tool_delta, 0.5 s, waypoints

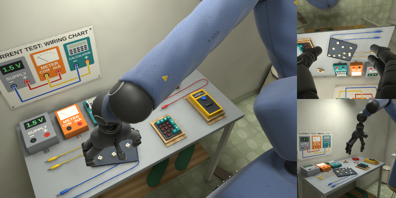R -107 696 417, -8 98 18, -93 -1 -38, 122, tips 0 -75 177, 15 70 178, -15 70 178. Camera 954, 0 74 68, 100 -1 0

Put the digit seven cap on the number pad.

R379460477497451506482t500508500i500490500m500490500
